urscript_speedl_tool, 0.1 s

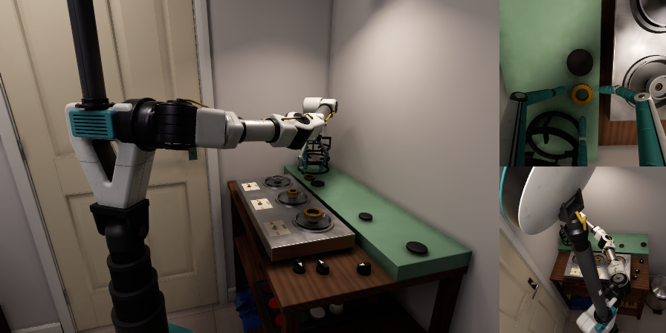R 266 439 1223, 0 100 0, -95 0 31, 76, tips 0 -44 199, 38 22 199, -38 22 200. Base. Camera 1335, -1 32 95, 100 3 0

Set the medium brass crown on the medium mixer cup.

speedl(in_tool([0.005, 0.002, -0.001, 0.00, 0.00, 0.00]), a=5)
rq_move(144)
set_thumb([0.000, 0.000, 0.000])
set_index([0.000, 0.000, 0.000])
set_middle([0.000, 0.000, 0.000])
set_base([0.000, 0.000, 0.00])
